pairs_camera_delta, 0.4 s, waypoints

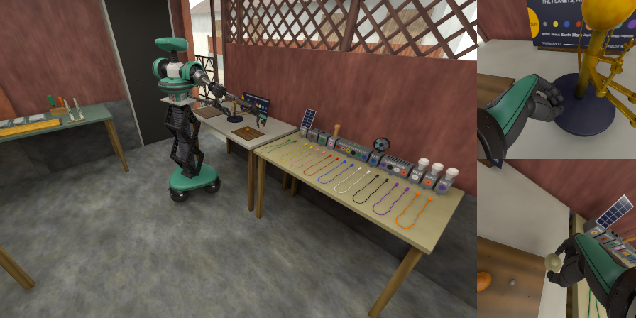R 208 -302 1944, 0 85 52, 91 -22 36, 24, tips 14 21 124, 15 74 126, 6 45 66, -10 41 59, -22 40 53. L -100 -469 2318, 50 82 27, -38 49 -79, 6, tips 15 -36 124, 24 -57 125, 6 -58 125, -10 -41 66, -22 -39 60. Base. Camera 1659, -1 -85 -53

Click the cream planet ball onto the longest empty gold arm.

R: position x=-11 y=-59 z=+48 rotation rx=-0.1 ry=-0.1 rz=+0.0 grip=-15 thumb thumb_x=+2 thumb_y=+5 thumb_z=-1 index index_x=+0 index_y=-4 index_z=-1 middle middle_x=+0 middle_y=+0 middle_z=+0 ring ring_x=+0 ring_y=+0 ring_z=+0 little little_x=+0 little_y=+0 little_z=+0 | L: position x=-2 y=+10 z=+8 rotation rx=-0.5 ry=-0.6 rz=+0.6 grip=+6 thumb thumb_x=+1 thumb_y=+0 thumb_z=+1 index index_x=+0 index_y=+0 index_z=+1 middle middle_x=+0 middle_y=-12 middle_z=+6 ring ring_x=+0 ring_y=+0 ring_z=+0 little little_x=+0 little_y=+0 little_z=+0 | base forward=+0 left=+0 turn_left=+0.0
